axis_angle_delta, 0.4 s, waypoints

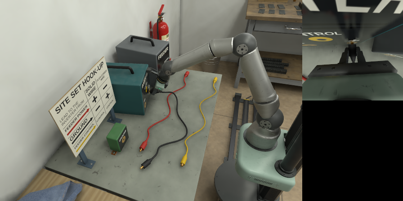R 657 -69 55, 48 -8 -87, 17 -97 19, 23. Base. Camera 271 819 857, 31 -67 -67, -93 -36 -7

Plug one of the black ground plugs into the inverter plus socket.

position: 0.7 0.1 0.0; rotation: -0.88 -0.48 0.00 0.6; gripper: 1.3
base: 0.0 -0.1 0.0
